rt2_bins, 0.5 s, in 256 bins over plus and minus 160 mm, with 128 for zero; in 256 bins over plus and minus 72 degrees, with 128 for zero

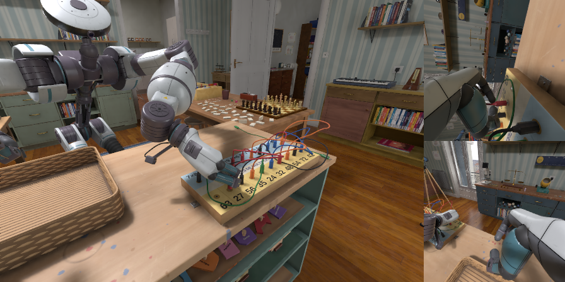R 763 -429 227, 6 48 -88, 99 -13 0, 11, tips 24 36 133, 26 81 136, 8 54 92. L 992 -87 71, 42 65 -64, -88 46 -11, 2, tips 23 -41 133, 27 -71 136, 8 -56 79. Camera 1193 -467 372, -53 74 -41, 82 58 -2

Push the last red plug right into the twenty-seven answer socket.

0 128 128 128 128 128 128 232 128 128 128 128 128 128 128 128 128 128 128 129 128 128 128 244 129 127 128 129 126 127 128 129 137
